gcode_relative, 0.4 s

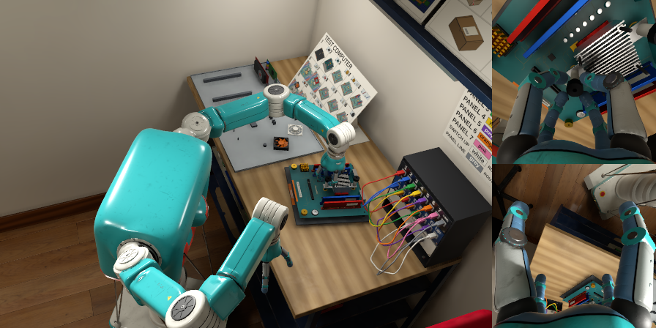R 367 -177 242, 0 -1 -100, -24 97 -1, 126, tips 0 -73 123, 72 0 123, 0 72 123, -72 0 123. L 534 303 95, -1 1 -100, 91 41 0, 26, tips 0 19 123, 20 0 123, 0 -20 123, -19 0 124. Base. Camera 388 -826 1326, -9 67 -73, 98 19 5

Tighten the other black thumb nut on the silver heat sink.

T2 G91 G1 X0.3 Y0.0 Z0.6 A0.1 B-0.2 C47.9 S25.5
